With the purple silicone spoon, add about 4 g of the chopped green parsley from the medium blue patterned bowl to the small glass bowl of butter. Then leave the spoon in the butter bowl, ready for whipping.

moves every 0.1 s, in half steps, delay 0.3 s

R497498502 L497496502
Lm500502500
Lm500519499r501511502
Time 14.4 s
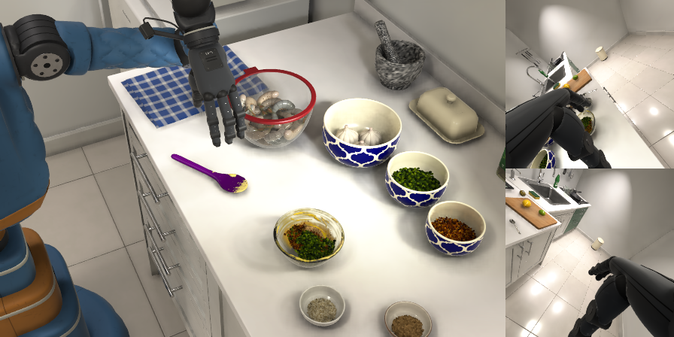C543 R387659401500600500544500410096t517487622i529606624m506607625r482607621e304627392 L483684474500600500455500589096t517513622i529394623m506393625r482393621e466691548

Lm500544486r504542495
Li500501500m500556464r505564468
Lm500544457r504554450
Lm500521467r501527455
hold
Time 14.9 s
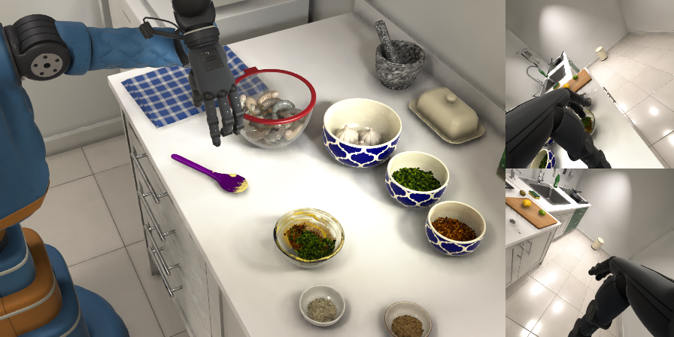C543 R387659401500600500544500410096t517487622i529606624m506607625r482607621e304627392 L483684474499600500455500589087t517513622i529394623m506424619r484419621e466691548

Lm500502493r500501492
Li500501501m500500495r500499494
L494502506t500494502i499511502
L492508514t500489502i498517500r500499497
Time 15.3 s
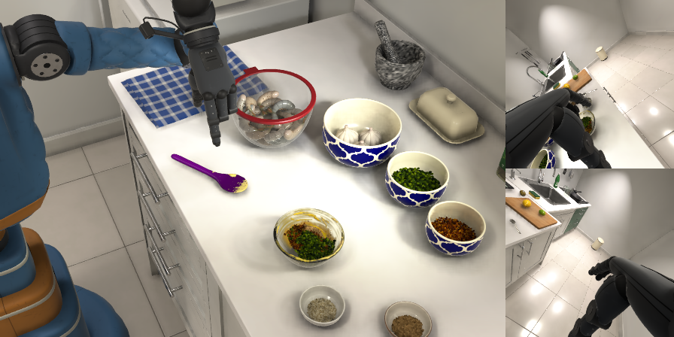C543 R387659401500600500545500410096t517487622i529606624m506607625r482607621e304627392 L483684474499600500455500589071t517513622i529395624m506456579r487461572e466691548

L490508515t500488502i499514499
L494502509t500489500i499510493
Lt500490495i499510487
Lt500491491i499511486
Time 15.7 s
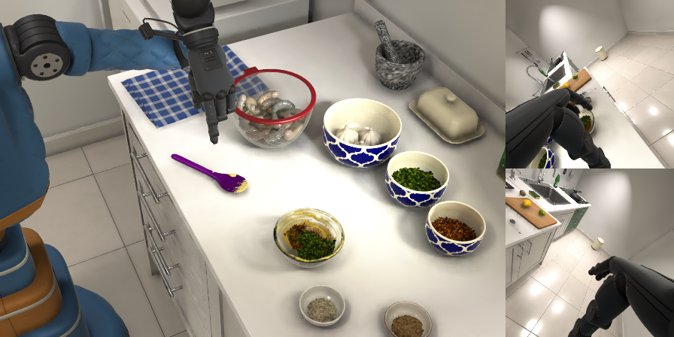C543 R387659401500600500545500410096t517487622i529606624m506607625r482607621e305627392 L482685475499600500455500589057t517506624i528409625m506456575r487460567e466693548

Lt500489485i499510490
Lt500489487i499510496
Lt500489492i499506499
L494494501t500490497i499505500
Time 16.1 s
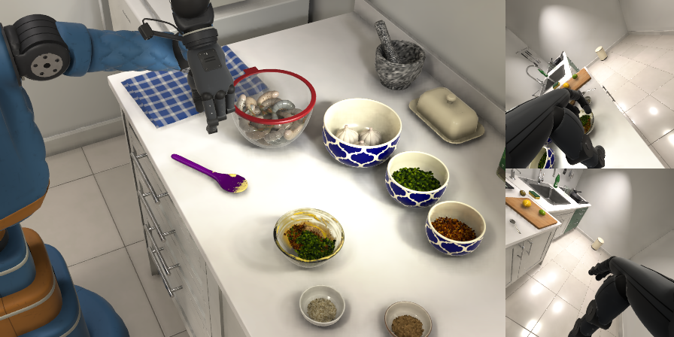C543 R387659401500600500545500410096t517487622i529606624m506607625r482607621e305627392 L482686476499600500455500589036t517492618i527423611m506456575r487460567e465695548

Lt500496499i499506499m500500499r500500499
Lt500500499i500501500m500500501r500500501
L497496502t500499500m500500501r500500501
Lt500497500m500500501r500500501
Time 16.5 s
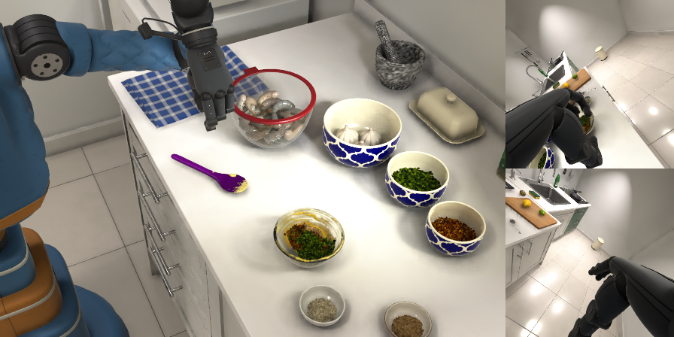C543 R387659401500600500544500410096t517487622i529606624m506607625r482607621e305627392 L482685476499600500455500589020t517479608i526430609m506456575r487460567e465694548

Lt501494499i500507498m500500498r500500498
L496496500t500498500i500500501m500500499r500500499
L495496499501502497500i500499500
L494494494501506497500m500500501r500500501
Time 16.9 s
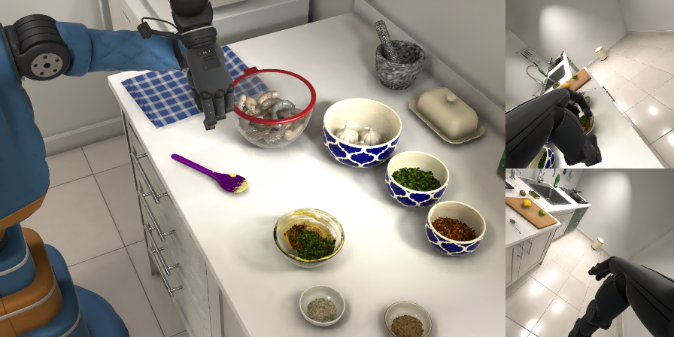C543 R387659401500600500544500410096t517487622i529606624m506607625r482607621e305627392 L482685476499600500455500589017t517477608i526431609m506456575r487460567e465694548

L491494489502510496500
L487494487504512495500e509488488
L486492485504514495500e511488487
L485492483506516494500e512482488
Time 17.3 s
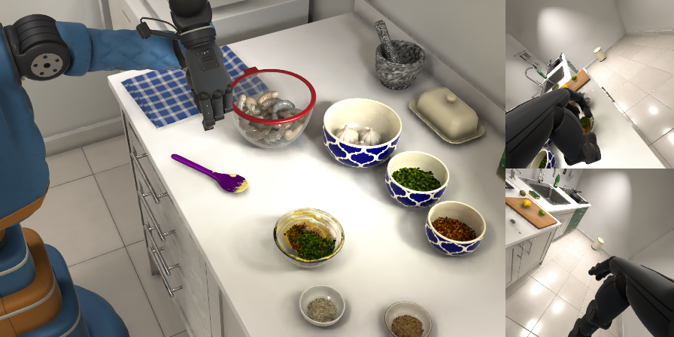C543 R387659401500600500544500410096t517487622i529606624m506607625r482607621e305627392 L481685475501600501458500591015t517476608i526432609m506456575r487460566e465694548

L483492480506518494500e512478488
L480490479506522491500e512476486
L481490481508524490500e512472486
L480490482510524489500e512468486
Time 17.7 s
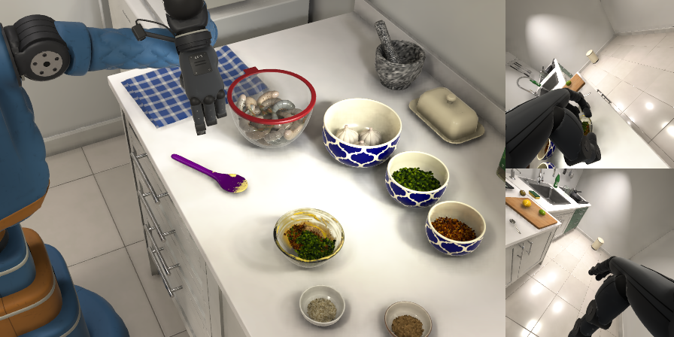C543 R387659401500600500544500410096t517487622i529606624m506607625r482607621e305627392 L479684471505600505469497595016t517476608i526431609m506456575r487460567e468691546

L480490482510524489500e511466491
L479492485512526488500e510462489
L482492490513526487500e508460490
L484492493513524487500e505454497
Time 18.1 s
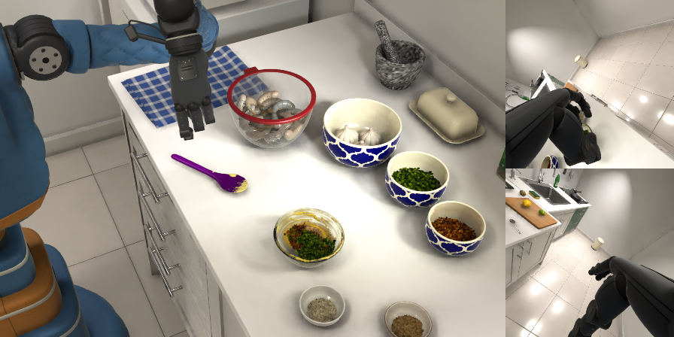C543 R387659401500600500544500410096t517487622i529606624m506607625r482607621e305626392 L476682467514598510486492599016t517476608i526431609m506456575r487460567e470684543

L486494497514524489500e503456505
L489494502514524489500e500454504
L494494509514522489500
L497498514515520491500
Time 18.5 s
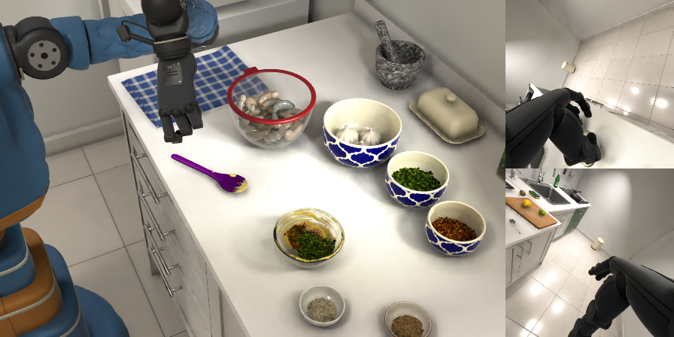C543 R387659401500600500544500410096t517487622i529606624m506607625r482607621e305626392 L473681465526595517504482598016t517476608i526431609m506456575r487460567e472675541

L500500519516518492500e490454515
L502500527517516494500e485452525
L506500534514512496500e480458533
L509502539512510497500e477462535
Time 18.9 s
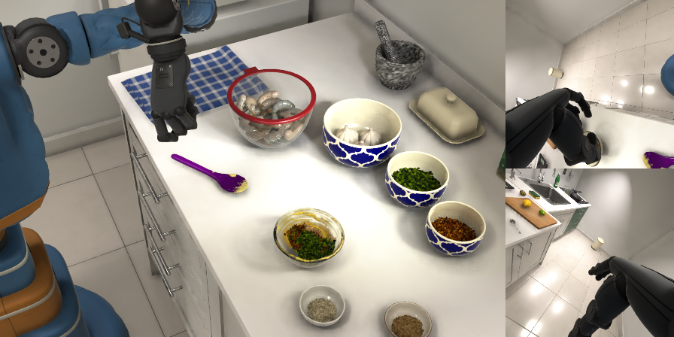C543 R387659401500600500545500410096t517487622i529606624m506607625r482607621e305626392 L473681466535591522516471594016t517476608i526431609m506456575r487460567e472666543

L511504545513508499500e475468536
L511508549513506502500e473476537
L509510550509506504500e471484541
L510512555506504506500e469490542
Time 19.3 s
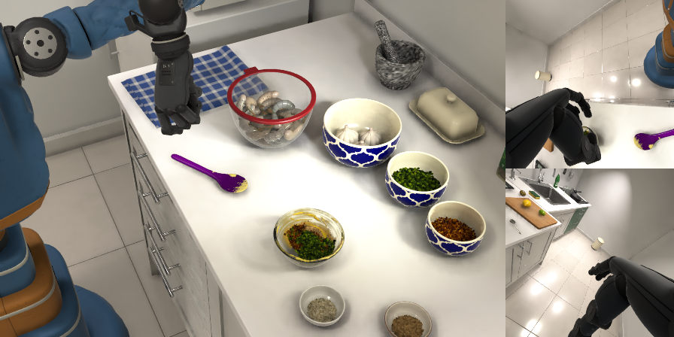C543 R387659401500600500545500410096t517487622i529606624m506607625r482607621e305626392 L475681474541586529525459587016t517476608i526431609m506456575r487460567e467656550

L508514556503502510500e468496543
L506516557502500511500e467502541
L504520556500498512500e465506542
L500524554498498513500e465512542
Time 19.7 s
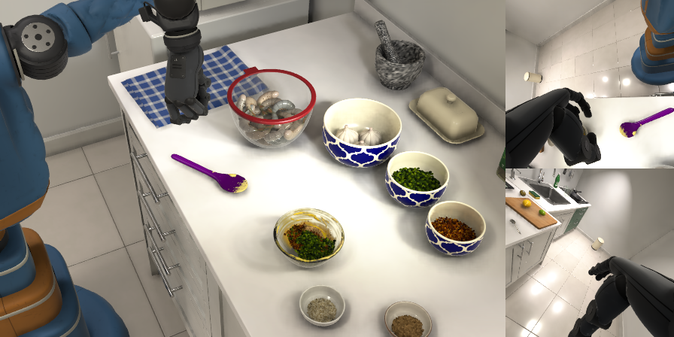C543 R387659401500600500545500410096t517487622i529606624m506607625r482607621e305626392 L478684486539586533530454584016t517476608i526431609m506456575r487460567e460652560

L496526551494500513500e465520540
L492528549492500514500e466526537
L489530544490498515500e465526535
L488532538488498514500e466530532
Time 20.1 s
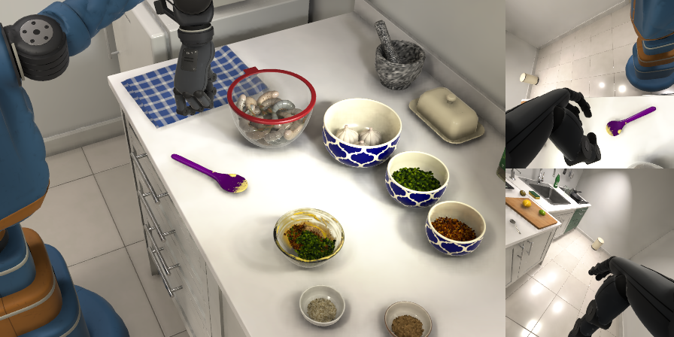C543 R387659401500600500545500410096t517487622i529606624m506607625r482607621e305627392 L479690498530590532534459584016t517476608i526431609m506456575r487460567e452653570

L487532533488498514500e468530529
L484532528486498515500e471534525
L482532525485498514500e470536523
L482530520486498511500e472534519
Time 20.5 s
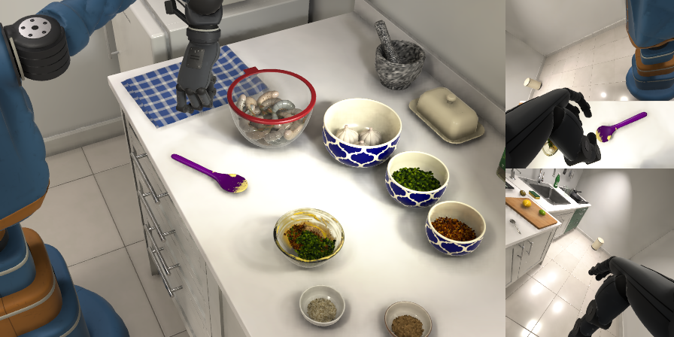C543 R387659401500600500545500410096t517487622i529606624m506607625r482607621e305627392 L476698506520595524537470588016t517476608i526431609m506456575r487460567e443659578

L482526513486500511500e478530513
L483524510486500511500e482530509
L484522508487500510500e484528508
L484518505489500509500e487524506
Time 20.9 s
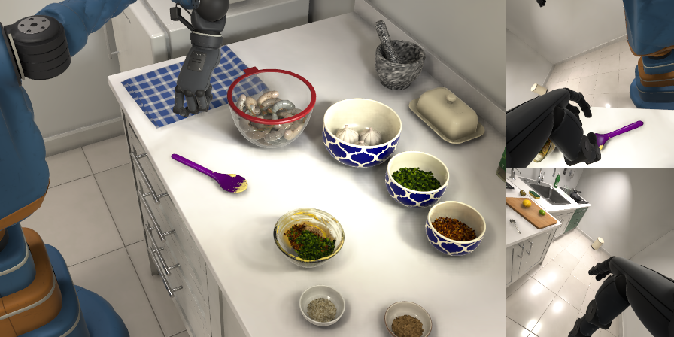C543 R387659401500600500545500410096t517487622i529606624m506607625r482607621e305627392 L473705511510599513539484591016t517476608i526431609m506456575r487460567e436666583

L486516504491500505500e489522504
L489512504493500504500e492518502
L492508502495500503500
L494504501497500502500
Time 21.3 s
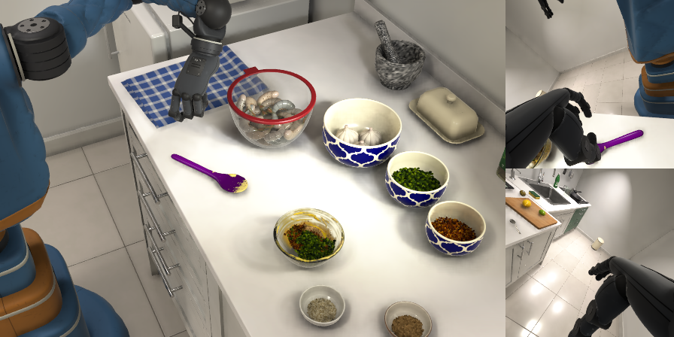C543 R387659401500600500544500410096t517487622i529606624m506607625r482607621e305627392 L470711512502600504539496592016t517476608i526431609m506456575r487460567e432673586

L496500500
hold
hold
R496502500 L496500500
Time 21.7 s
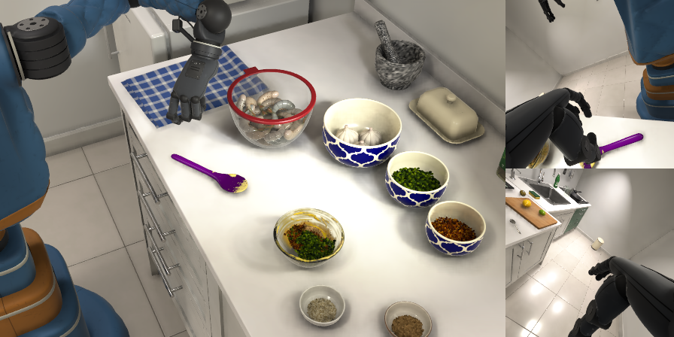C543 R387659401500600500545500410096t517487622i529606624m506607625r482607621e305627392 L469713512500600500540500592016t517476608i526431609m506456575r487460567e430675586

R497514499e504520495 L497512499e498488501
R497530499e508540490 L497528499e496488498
R499544498e511552487 L497542499e495502496
R499550498e510552485 L497550499e494510494
R497546502e508550486 L498548501e496516493
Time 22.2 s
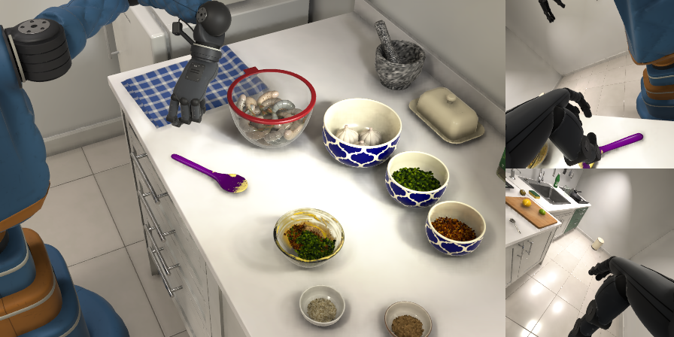C543 R387662401500600500545500410096t517487622i529606623m506607625r482607621e305628391 L468716512500600501540499592016t517476608i526431609m506456575r487460567e429674586

R495538503e507546489 L497538502e496524493
R496536500e507542489 L497536502e496526493
R496534500e508538490 L498534501500500500500e498524492
R497532502e508538490 L498532501e498524492
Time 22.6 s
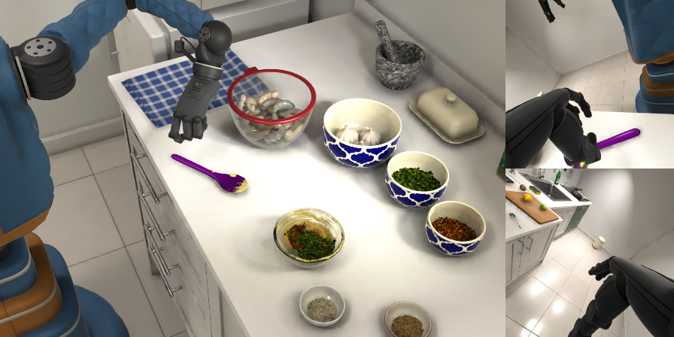C543 R387673400500600500545500410096t517487622i529606623m506607625r482607621e307640388 L469727511500600501540499592016t517476608i526431609m506456575r487460567e428676585

R498532504e508538490 L497530502e495526491
R498528504e509538492 L497526502e493528492
R495516503e509530495 L497516502e493522492
R495500503 Le496508498
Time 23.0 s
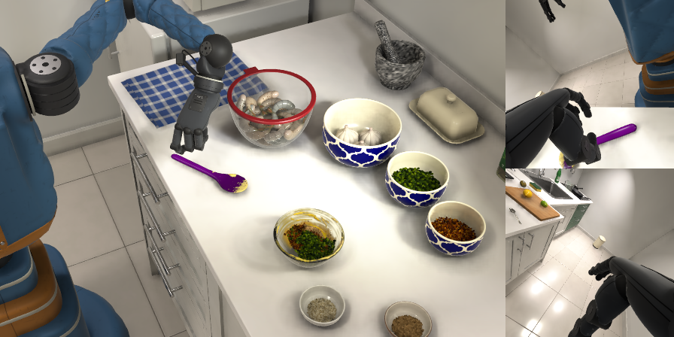C543 R387681400500600500544500410096t517487622i529606623m506607625r482607621e308649386 L469735511500600501539500592016t517476608i526431609m506456575r487460567e427682584

hold
hold
hold
hold
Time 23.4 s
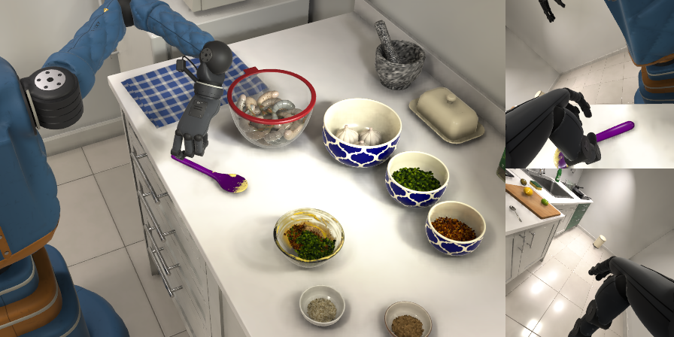C543 R387684401500600500544500410096t517487622i529606623m506607625r482607621e309654385 L469738511500600501540499592016t517476608i526431609m506456575r487460567e425686583

L498510501
L498522501
L498534501497498499500
L499542498
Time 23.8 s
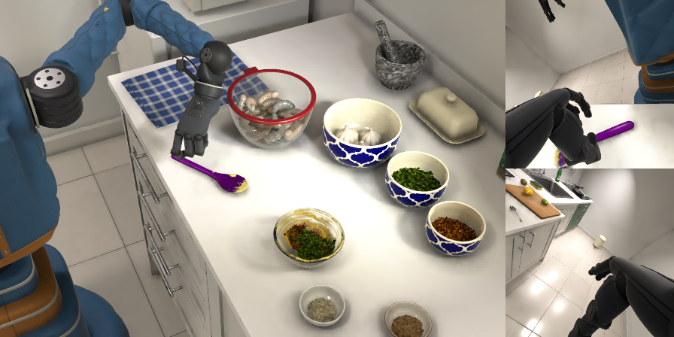C543 R387684401500600500545500410096t517487622i529606624m506607625r482607621e309654385 L468738512500600501540500592016t517476608i526431609m506456575r487460567e425686583

L499540498
L500532500
L498520501
L497510502
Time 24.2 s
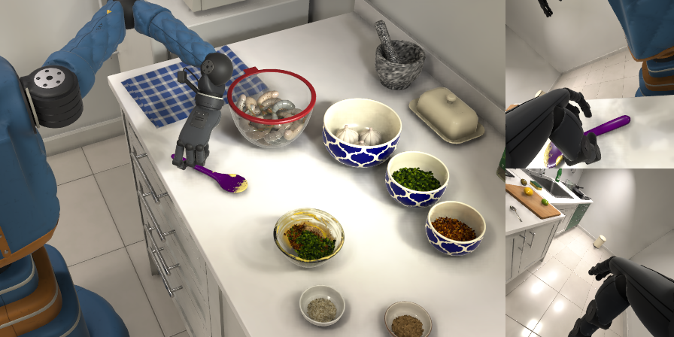C543 R387684401500600500544500410096t517487622i529606624m506607625r482607621e309654385 L469747511500600499539501592016t517476608i526431609m506456575r487460567e426688583

hold
hold
hold
L497500499
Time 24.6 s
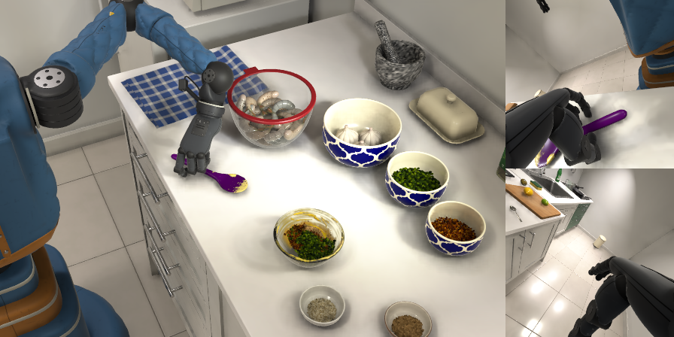C543 R387684401500600500545500410096t517487622i529606624m506607625r482607621e309654385 L469751511500600500539500592016t517476608i526431609m506456575r487460567e427689583

L497502499
hold
L498500501
hold
Li500500501
Lt500498500i500502500
L498498501t500495500i500504500
L498496501i500505500
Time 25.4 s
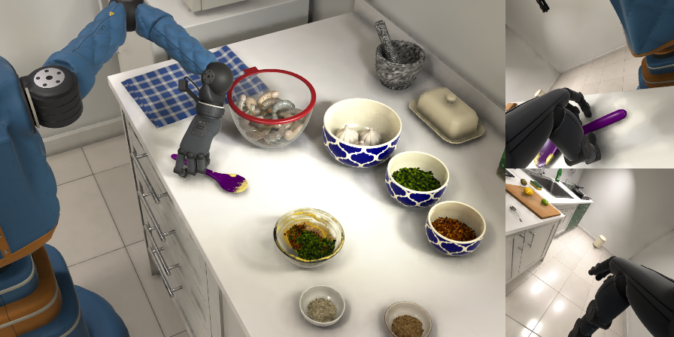C543 R387684401500600500544500410096t517487622i529606624m506607625r482607621e309654385 L469752511500600500539500592016t517476607i526431609m506456575r487460567e427689583

Li500504500
Li500504500
Lt500499500i500505500
Lt500498500
Lt500497500i500504500
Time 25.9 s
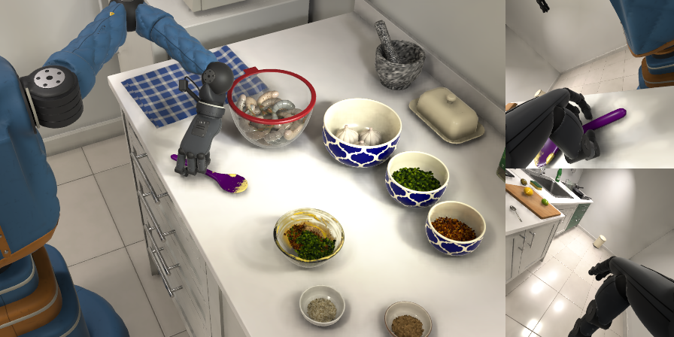C543 R387684401500600500545500410096t517487622i529606623m506607625r482607621e309654385 L469751511500600500539500592008t517471607i525436609m506456575r487460567e427689583

Lt500497500i500505500
Lt500501500i500501500
Lt501497498i500503498m500500498r500500498
Lt501493497i500506496m500500497r500500497
Lt501492496i499507495
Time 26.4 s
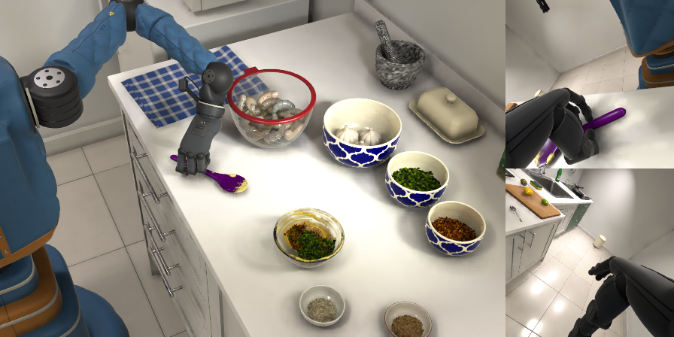C543 R387684401500600500545500410096t517487622i529606623m506607625r482607621e309654385 L469751511500600499539500592004t517469608i525441609m506456575r487460567e427689583

Lt501491497i499508496m500500497r500500497
Lm500500497r500500497
Lm500500497
Li499508496m500500497r500500497
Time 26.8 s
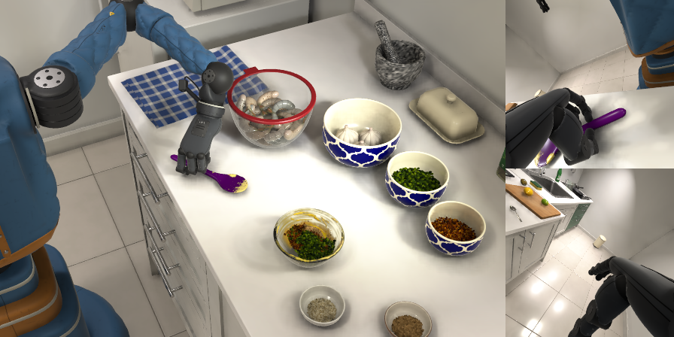C543 R387684401500600500544500410096t517487622i529606623m506607625r482607621e309654385 L469751511500600500539500592003t517468607i525442608m506456572r487460564e427689583

Lt501491497i499509496m500500497
hold
Lm500500497r500499497
L498492501
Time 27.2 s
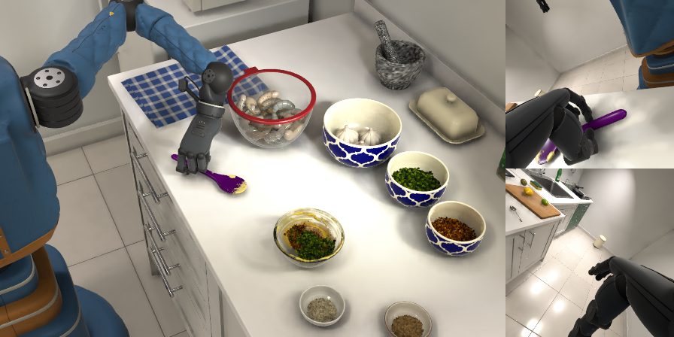C543 R387684401500600500545500410096t517487622i529606624m506607625r482607621e309654385 L469751511500600499539500592002t517468607i525443608m506456569r487460561e427689583

L498482501
L500464500503500501500t503491496m500499498r500499499
L504446500
L512428497504500502500
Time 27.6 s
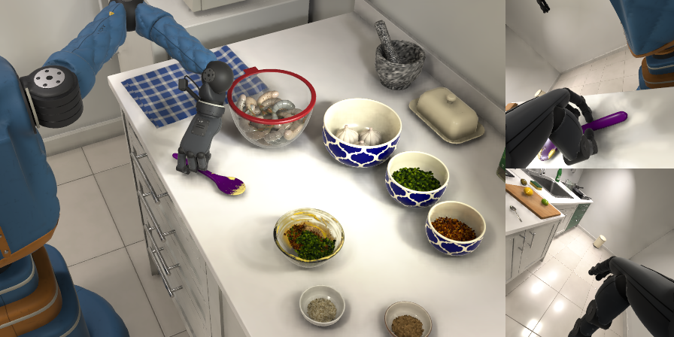C543 R387684401500600500544500410096t517487622i529606624m506607625r482607621e309654385 L469751511500600500539500592002t516468607i525443609m506456566r487459558e427689583

L520416498508500505500
L524418493508496505500
L528428488506490506500
L531446481505482509500
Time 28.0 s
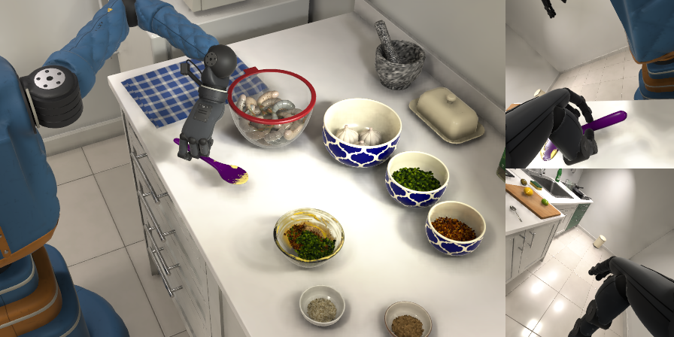C543 R387684401500600500545500410096t517487622i529606624m506607625r482607621e309654385 L471738511499600502539498592003t516468608i525443609m506455564r487458557e428686582

L535464472502476511500
L539474467501470509500
L540478466501466509500
L543480467499466510500
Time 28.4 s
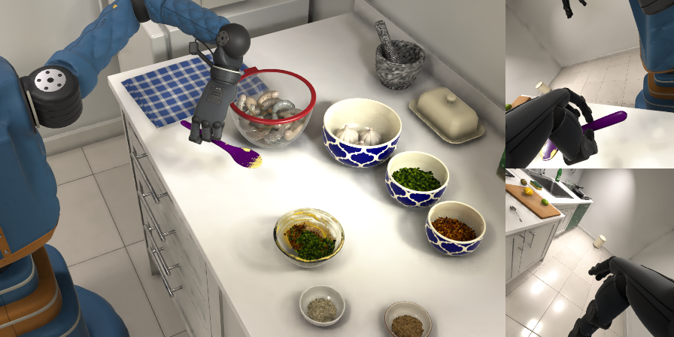C543 R387684401500600500545500410096t517487622i529606623m506607625r482607621e309654385 L477725508493600507532496595003t516468608i525443609m506455564r487458557e435680578

L547482465499466510500
L548480464499466510500
L550480463499464510500
L551480464499464510500
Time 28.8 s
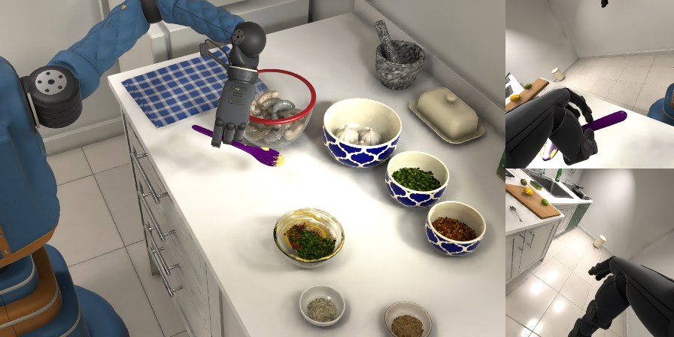C543 R387684401500600500544500410096t517487622i529606624m506607625r482607621e309654385 L488720500482598504505497600003t516468608i525443609m506455564r487458557e443678573

L554480465501466509500
L555480464501466509500
L558480465499466510500
L561480465499466510500
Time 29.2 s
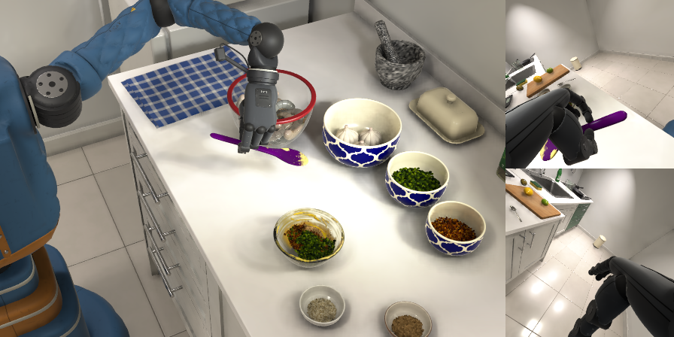C543 R387684401500600500545500410096t517487622i529606624m506607625r482607621e309654385 L499716491474596498479497598003t516468608i525443609m506455564r487458557e450677567

L564482466501466509500
L564480466500466507500
L566480467500466507500
L568480470500466507500
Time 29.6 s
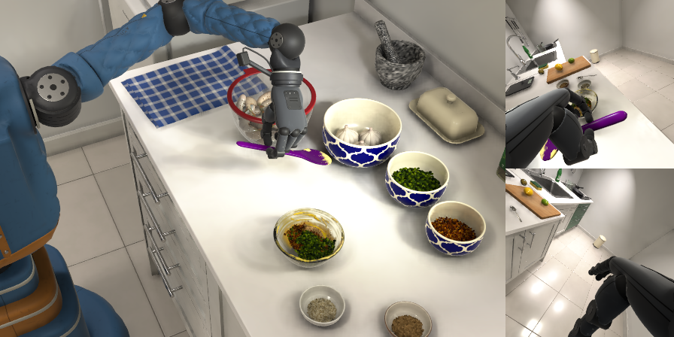C543 R387684401500600500545500410096t517487622i529606624m506607625r482607621e309654385 L513712483467594490455493589003t516468608i525443609m506455564r487458557e459677558

L570482472498466508500
L567484476495466508500
L565490480493466504500e541576424
L560494483491466501500
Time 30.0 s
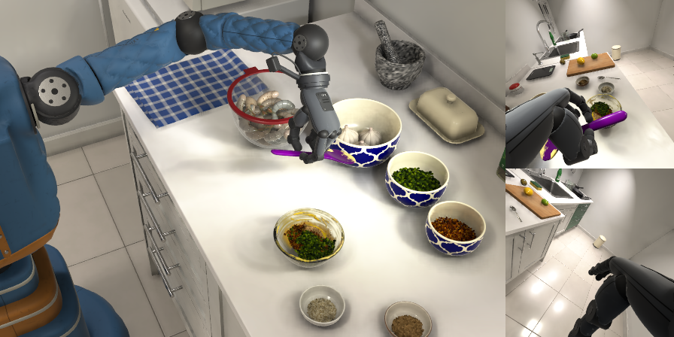C543 R387684401500600500544500410096t517487622i529606624m506607625r482607621e309654385 L529709475464591481434489574003t516468608i525443609m506455564r487458557e468682547

L554492486486468497500
L552492490485468495500
L553492491484468493500
L555494490484468493500
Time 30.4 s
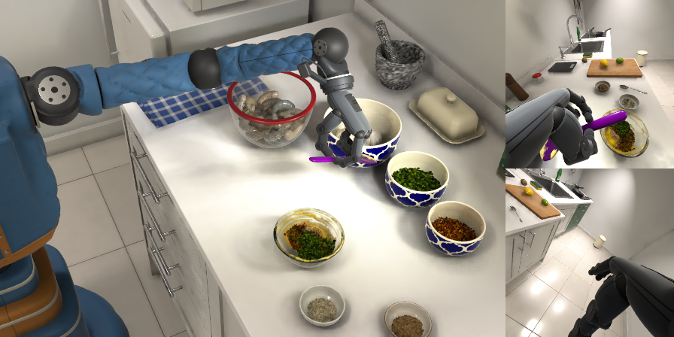C543 R387684401500600500545500410096t517487622i529606624m506607625r482607621e309654385 L544707470467588466417490556003t516468608i525443609m506455564r487458557e476695532

L556494492484468496500
L554492493484468496500
L552492494484468493500t504490496r500499499
L553492496484468493500
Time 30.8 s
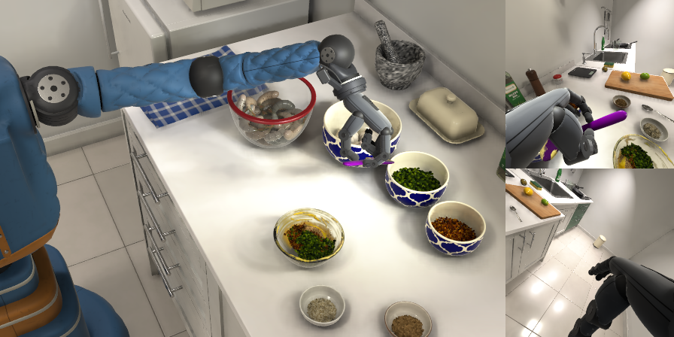C543 R387684401500600500544500410096t517487622i529606623m506607625r482607621e309654385 L557707467480583449406498535003t516468608i525443609m506455564r487458557e478698528

L556492499485466495500
L553492498484466496500
L552492501482468494500
L550492502485470495500
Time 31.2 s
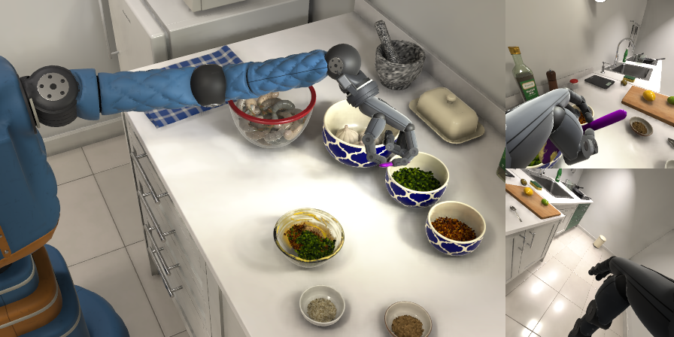C543 R387684401500600500544500410096t517487622i529606623m506607625r482607621e309654385 L570706466496577436401504511003t517468608i525443609m506455564r486457556e479700523

L546492503488472496500
L533492501491478496500
L518492503493486497500
L507494503498492497500
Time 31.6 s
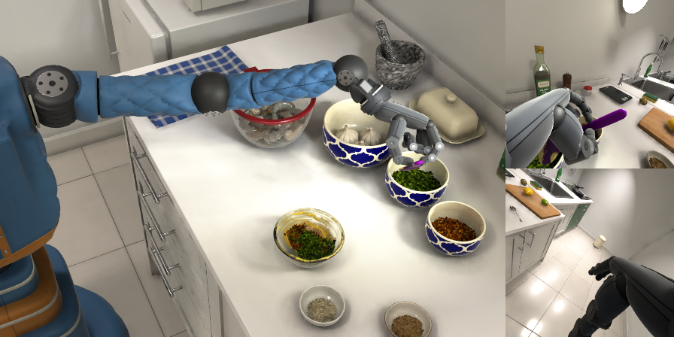C543 R387684401500600500545500410096t517487622i529606623m506607625r482607621e309654385 L583705466514568428401506487003t517468608i525443609m506455564r486457556e480700516

hold
hold
hold
hold
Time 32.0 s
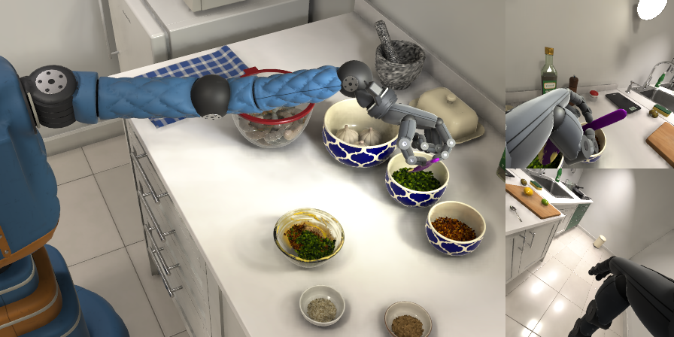C543 R387684401500600500545500410096t517487622i529606624m506607625r482607621e309654385 L588705466521565427403507477003t517468608i525443609m506455564r486457556e480698512

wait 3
L495504503497500499500
L496514505492502498500
L500526507489504497500
L502534511486504497500
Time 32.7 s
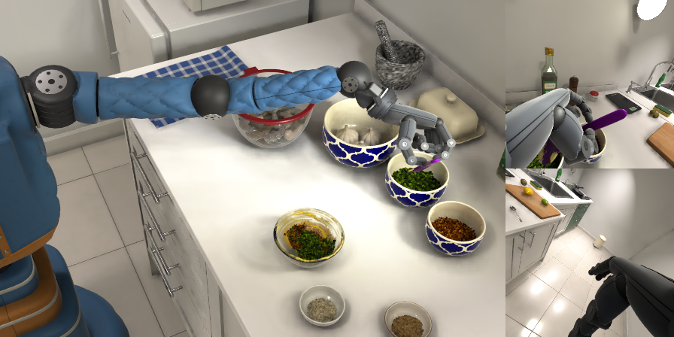C543 R387684401500600500544500410096t517487622i529606624m506607625r482607621e309654385 L588705466522565427403507477003t517468608i525443609m506455564r486457556e480699512

L499536510486504497500
L497536511488502496500
L496534509492502495500
L494532509497502495500
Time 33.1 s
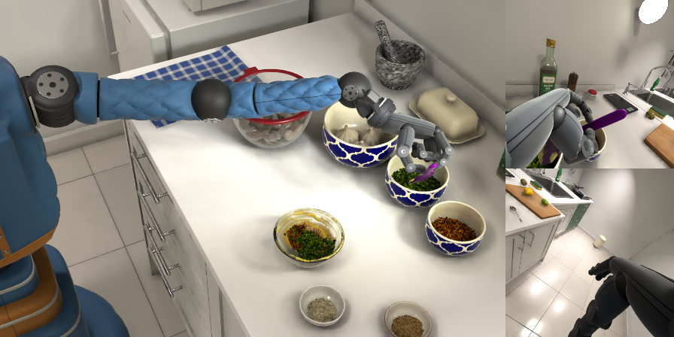C543 R387684401500600500545500410096t517487622i529606623m506607625r482607621e309654385 L589712467521558421402507479003t517468608i525443609m506455564r486457556e480702514

L489528504505504497500
L488526503516504500500
L486522504524504502500
L485518507527504502500
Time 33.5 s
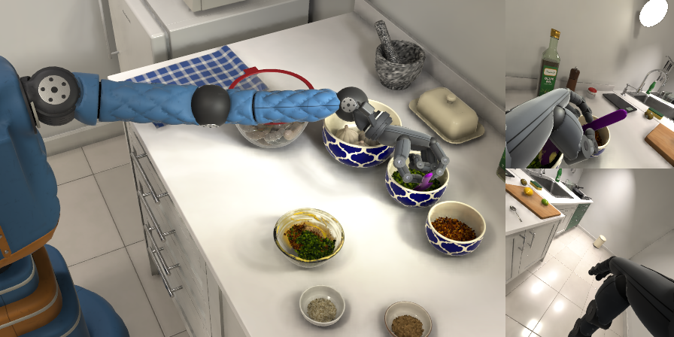C543 R387684401500600500545500410096t517487622i529606624m506607625r482607621e309654385 L589720468521554419402509481003t517468608i525443609m506455564r486457556e479708516

L486514511527504502500
R497498502 L486514515524504504500
L485514518524504504500
L483512518524504504500
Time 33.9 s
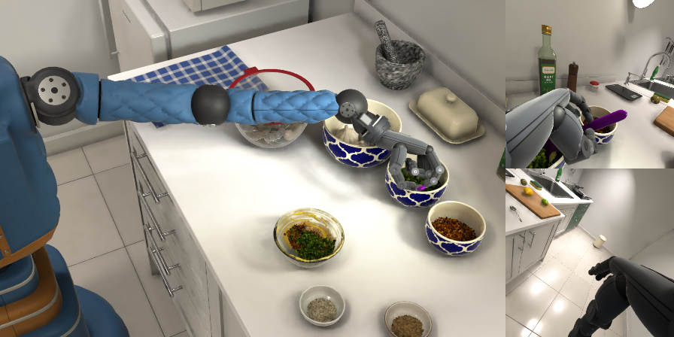C543 R387684401500600500544500410096t517487622i529606623m506607625r482607621e309654385 L587726470518568429402511486003t517468608i525443609m506455564r486457556e479708517

L481504511525506503500
L479500504529510501500
L476498496531514500500
L474496492532516502500
